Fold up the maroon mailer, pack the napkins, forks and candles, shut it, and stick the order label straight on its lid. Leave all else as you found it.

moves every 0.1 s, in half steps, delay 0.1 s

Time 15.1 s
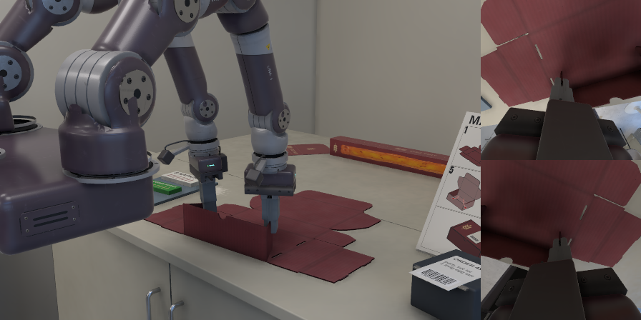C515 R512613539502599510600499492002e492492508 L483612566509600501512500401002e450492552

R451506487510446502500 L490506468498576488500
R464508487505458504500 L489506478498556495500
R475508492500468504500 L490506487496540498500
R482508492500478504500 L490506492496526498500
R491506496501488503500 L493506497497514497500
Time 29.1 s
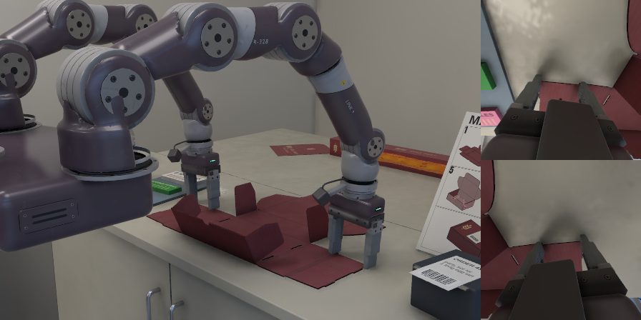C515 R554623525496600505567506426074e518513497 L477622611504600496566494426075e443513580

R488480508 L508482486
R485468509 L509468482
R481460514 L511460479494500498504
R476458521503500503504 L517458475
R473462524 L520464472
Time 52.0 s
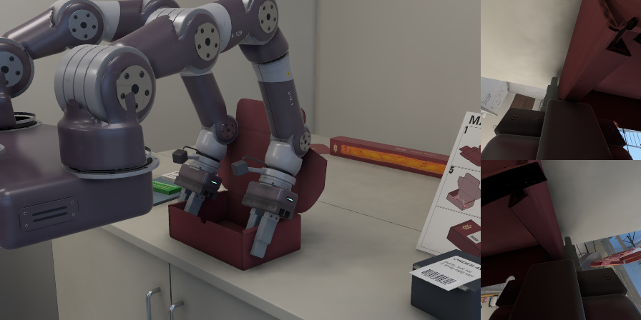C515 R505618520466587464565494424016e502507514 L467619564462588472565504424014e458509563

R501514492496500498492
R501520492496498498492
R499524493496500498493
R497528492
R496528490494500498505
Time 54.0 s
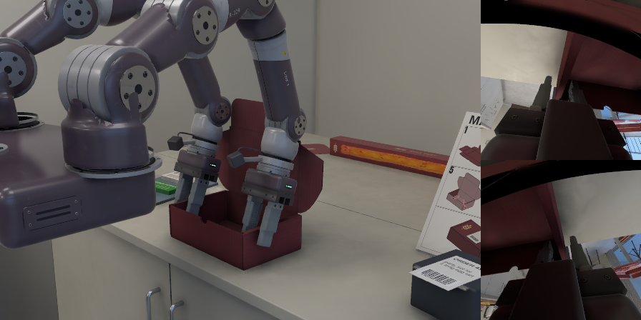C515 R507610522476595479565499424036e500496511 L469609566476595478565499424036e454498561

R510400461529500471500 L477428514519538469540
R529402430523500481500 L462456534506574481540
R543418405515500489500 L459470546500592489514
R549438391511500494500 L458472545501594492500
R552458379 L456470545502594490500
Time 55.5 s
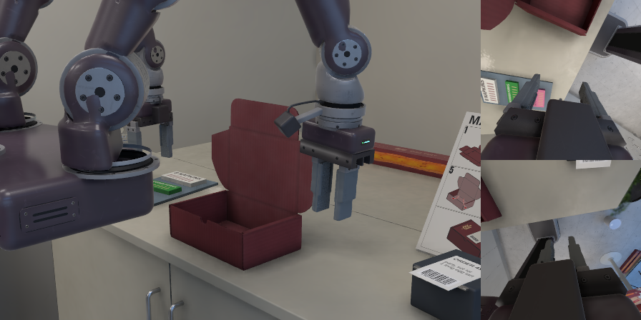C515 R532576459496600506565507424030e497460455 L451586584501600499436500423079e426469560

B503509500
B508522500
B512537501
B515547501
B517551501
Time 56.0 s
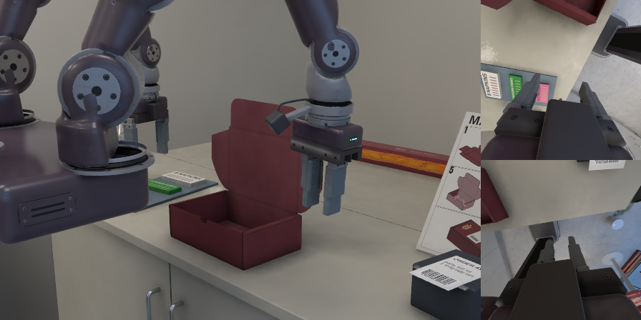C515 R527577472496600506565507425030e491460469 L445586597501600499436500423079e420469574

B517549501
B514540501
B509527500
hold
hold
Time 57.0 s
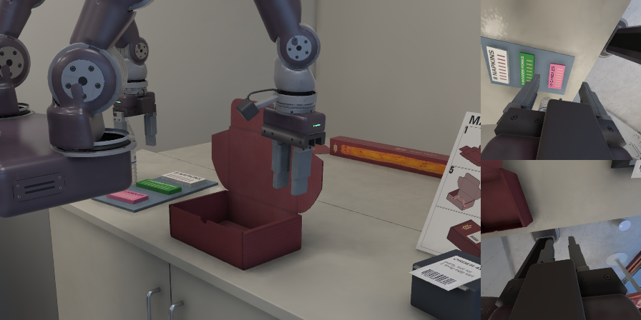C515 R520576490496600505565507425030e484460486 L437586615501600498436500423079e413469591

hold
hold
hold
Re491506501 L502500505500500500504e498510499
L520512541500502500500
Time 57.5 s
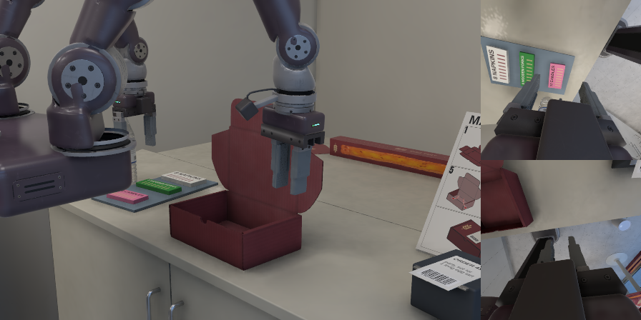C515 R520577490496600506565507425030e484460486 L438586615501600499436500423083e413469590

L540524575500504500500
L552530593502504501500
L555532597502506501500
L554530594503506499500
L552530593503504499500
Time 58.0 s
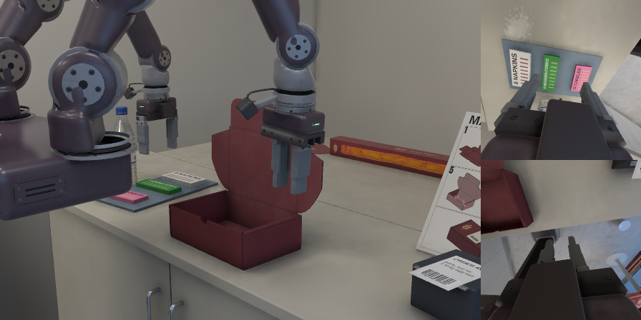C515 R520577490496600506565507425030e483461486 L451594637500600498433499426083e421484603

L551532591504504500500
L549536585504504500500
L542542571
L533544557
L517530533
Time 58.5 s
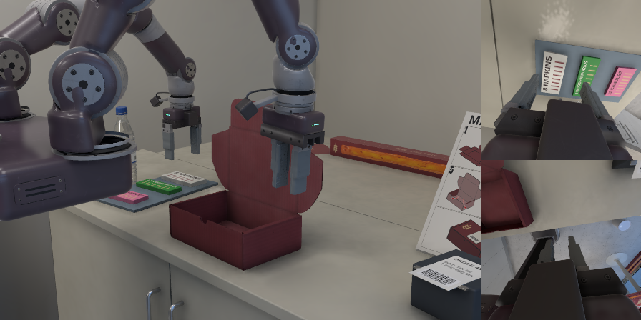C515 R520576490496600506565507425030e483461485 L463604658499600499431499428083e427507614

hold
hold
L499498497
hold
L500504500
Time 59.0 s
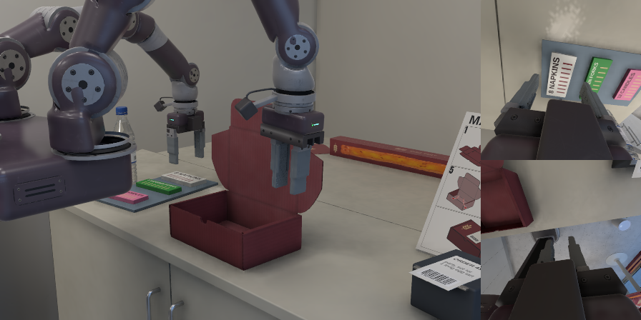C515 R519576490496600506565507425030e483461485 L464605659500600500431500427083e428510614

L498530499500502500500
L497556497
L497560497
L499548497501500498500
L499534497
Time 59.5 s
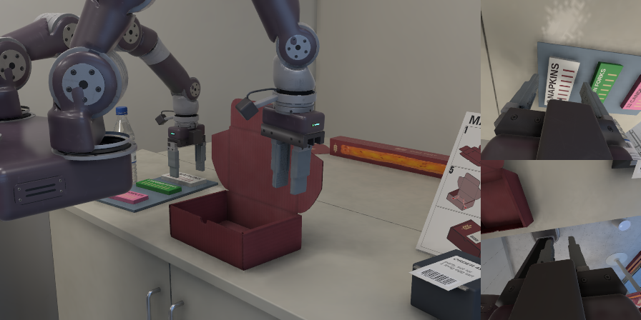C515 R520576490496600506565507425030e483461485 L464617659500600500430500428083e429519616

L496524498
L498510499
hold
hold
L498498499500500500468
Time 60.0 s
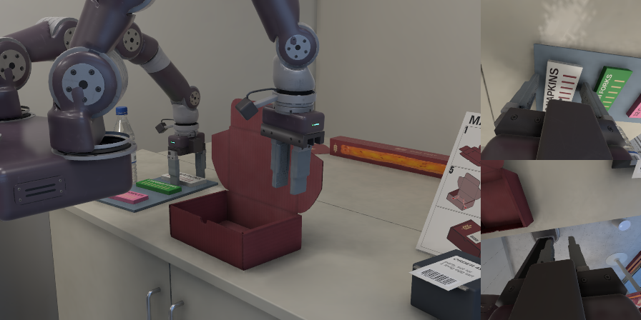C515 R519576490496600506565507425030e483461485 L464620659500600500431500428083e429521616

hold
hold
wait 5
L496498498
hold
hold
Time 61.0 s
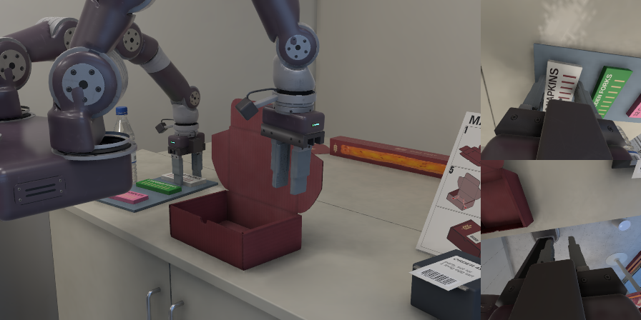C515 R519576490496600506565507425030e483461485 L464620659500600500430500428057e429521616

hold
L498456499
L497416497
L497398481
L495408459
L494432422497504501500
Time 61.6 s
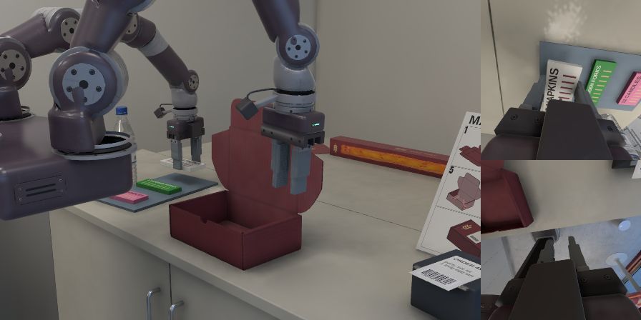C515 R519576490496600505565507425030e483461485 L464607658501600501431501428057e428509614

L494458389497506501500
L492476373497506501500
L492484369497506501500
L490486368497506501500
L492486369497506501500
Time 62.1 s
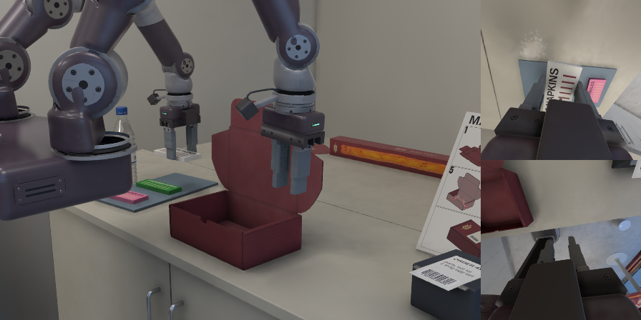C515 R520576490496600506565507425030e483461485 L462596627501600501427501431057e428485596

L492488369497506501500
L492488369497506501500
L500490370498506499500
L512492373498506499500
L535496380
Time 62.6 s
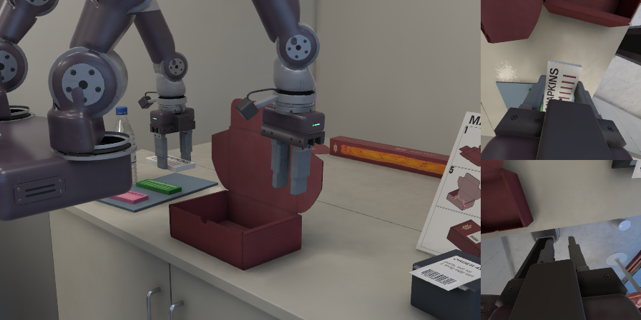C515 R520576490496600506565507425030e483461486 L462593594501600501424501435057e430476576

L558500387
L573504396497500501500
L581506399
L584506403
L580508406
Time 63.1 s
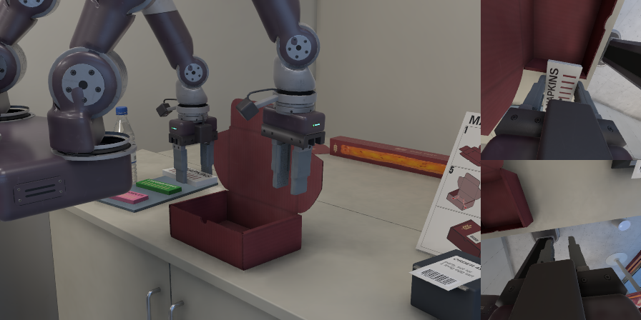C515 R520577490496600506565507425030e483461486 L479594566499600501423500436057e440481560

L569522418
L549536438
L527528466
hold
L499500497
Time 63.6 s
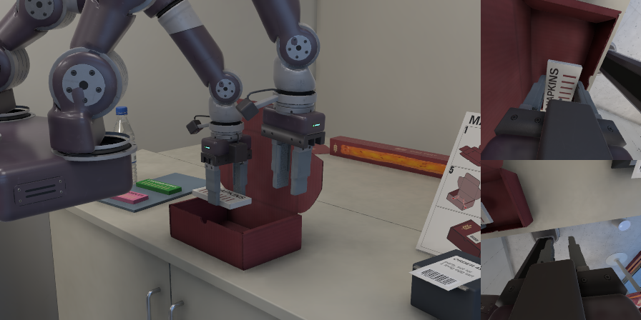C515 R520577490496600506565507425030e483461486 L493600550499600500424500436057e447490552

hold
hold
hold
L497534501
L497570501
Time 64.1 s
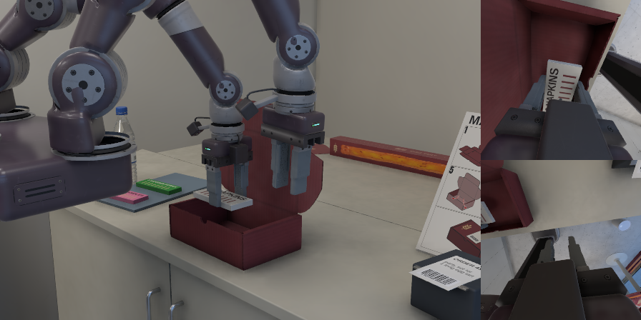C515 R520577490496600506565507425030e483461486 L493601550500600500423500436057e448492552

L497588501
L497582501
L497562501
L496536498501500498513
L496516498
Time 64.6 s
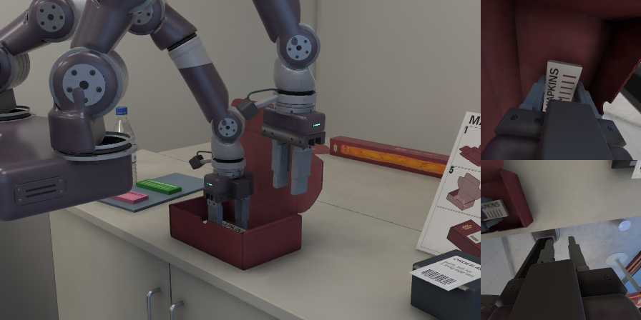C515 R520577490496600506565507425030e483461486 L493620550499600500423500436057e454506552

hold
hold
hold
L497498501
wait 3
L498458499
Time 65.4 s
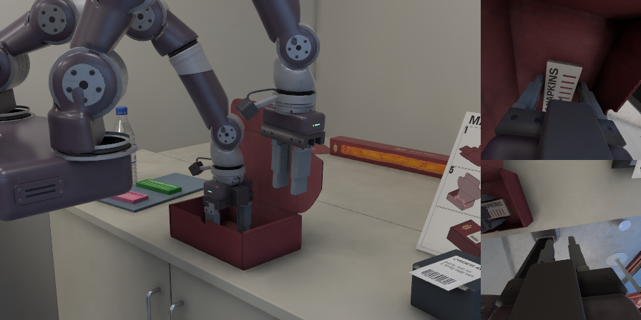C515 R520577490496600506565507425030e483461486 L493622550500600500423500436070e454507552

L496420498
L496400498
L492404503500500500503
L479410519
L460422540
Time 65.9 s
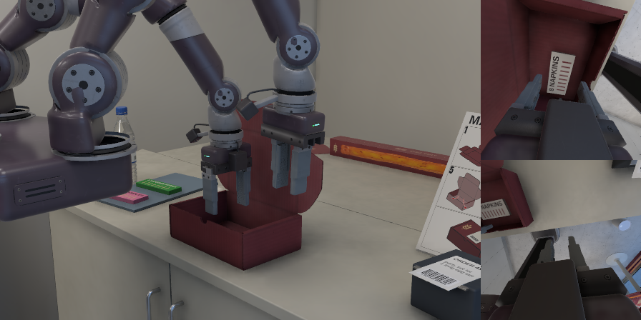C515 R520577490496600506565507425030e483461486 L492599551501600500423501436073e446489553

L439446563
L425474581
L417490591
L414494592
Re500502500 L416496593e467474558
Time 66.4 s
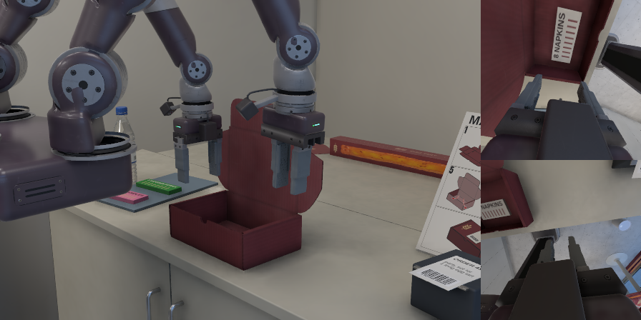C515 R520576490496600506565507425030e483461486 L473592572501600500423501436073e435477565

L422498595
L436504603501496503500
L451510612502492501500
L466516618502488501500
L478520621502486501500
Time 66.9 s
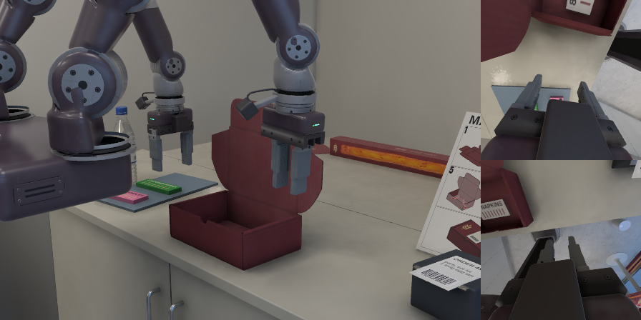C515 R520577490496600506565507425030e483461485 L460594600501600500427500432073e428477583

L482522620502486501500
L482522620502488501500
L479524613502490501500
L476528600502492501500
L471532585
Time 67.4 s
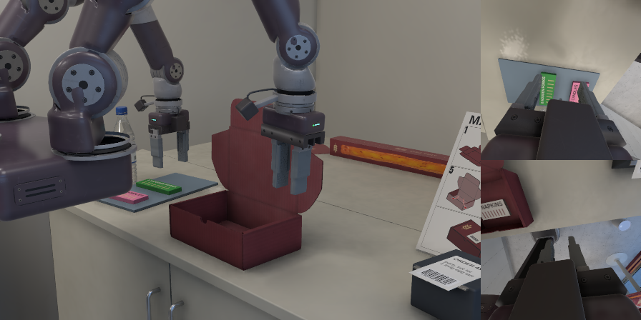C515 R520576490496600506565507425030e483461485 L455600629500600499434499425073e426487601

L470534572
L478522543
L489508515
hold
L498498499
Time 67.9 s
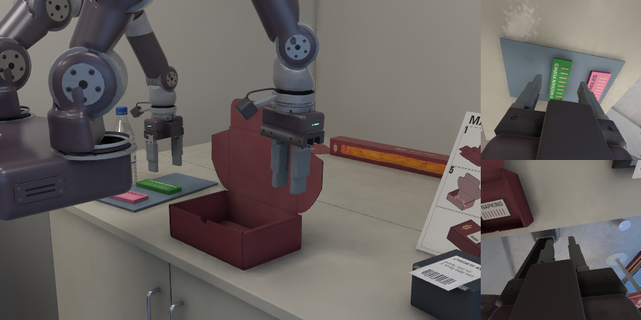C515 R519576490496600506565507425030e483461485 L451605639500600499434500425073e424493607

L500502500
L500528500503498499500
L501556498
L500560500
L498548499
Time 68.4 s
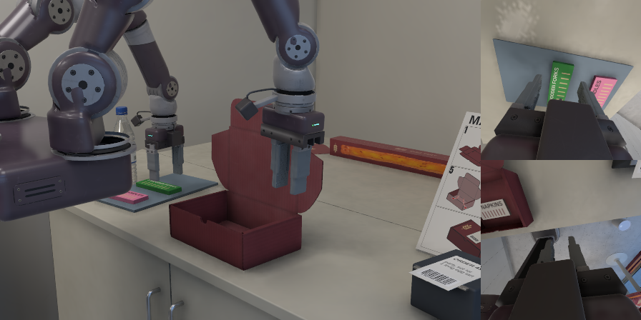C515 R519576490496600506565507425030e483461485 L452615639500600501435500424073e426500609

L496534498
L496522498
L498510499
hold
hold
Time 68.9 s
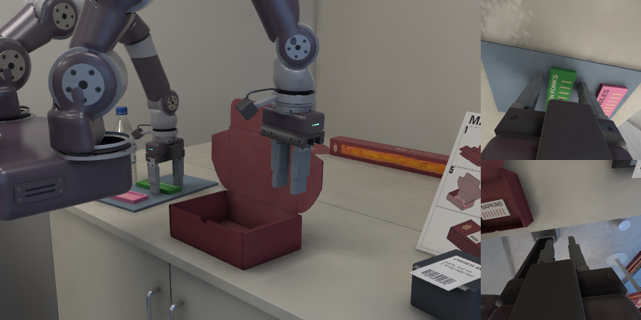C515 R519576490496600506565507425030e483461485 L452620639500600501435501424073e427504610

L498498499500500500467
hold
hold
hold
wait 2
L498458499
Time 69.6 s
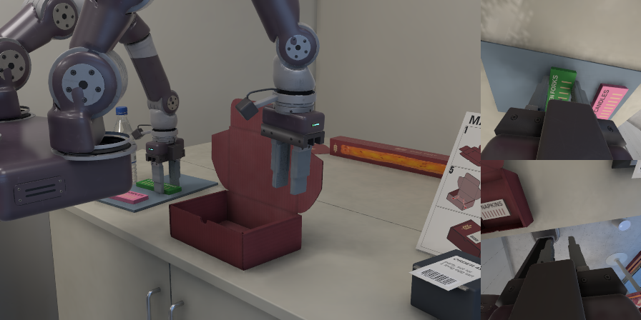C515 R519576490496600506565507425030e483461485 L452620639500600501435501424045e427504610

L500416496
L501400481
L503408460499502502500
L511432427499506502500
L518456395499510502500
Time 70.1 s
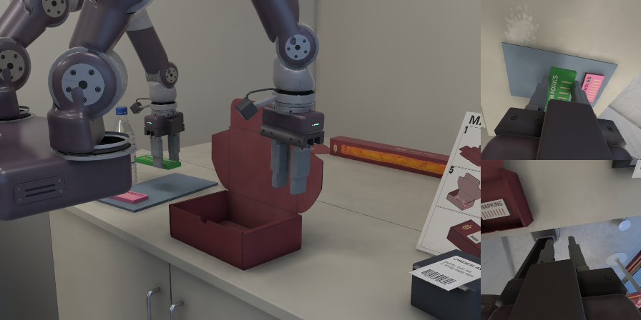C515 R519576490496600506565507425030e483461485 L453599631500600502434502425045e424486601

L520474378497512501500
L520482374498512499500
L521484372498512499500
L522486373497510501500
L530490376497508501500
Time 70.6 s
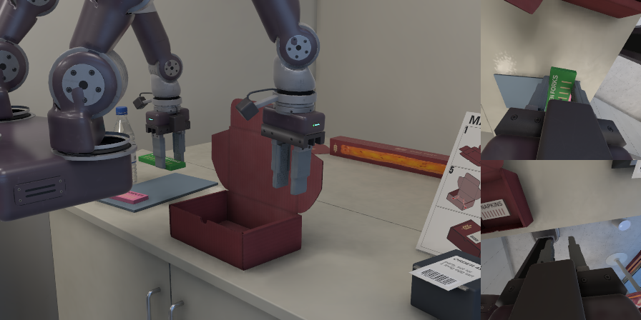C515 R520576490496600506565507425030e483461486 L459594598500600502426502432045e428477581

L545492382498508499500
L561498389
L573502396
L580506401
L583506405
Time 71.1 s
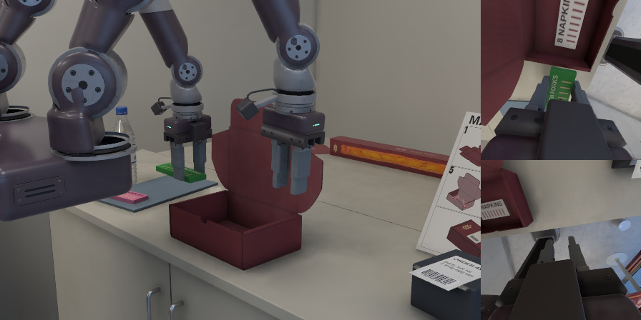C515 R520577490496600506565507425030e483461486 L476594570500600502424501435045e438479563

L583506405
L580510406
L568524420
L551536441
L526528468
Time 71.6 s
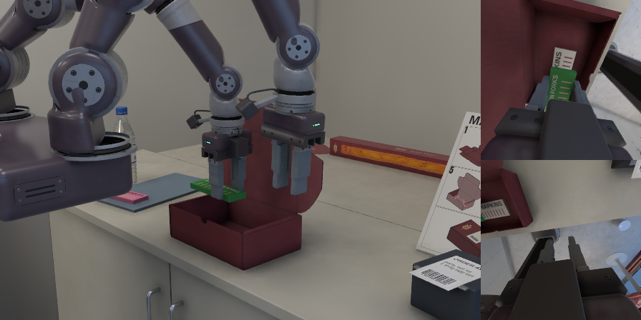C515 R520577490496600506565507425030e483461486 L494598550499600502424501435045e446488552

L507510488
hold
hold
hold
hold
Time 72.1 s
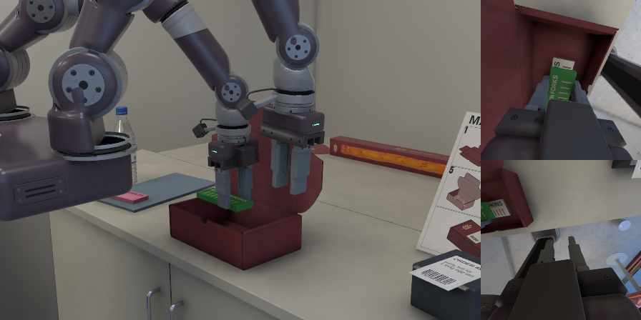C515 R519576490496600506565507425030e483461486 L496601547500600501424501435045e449493550

L500528500
L499558502
L497572501
L497568501
L496554500
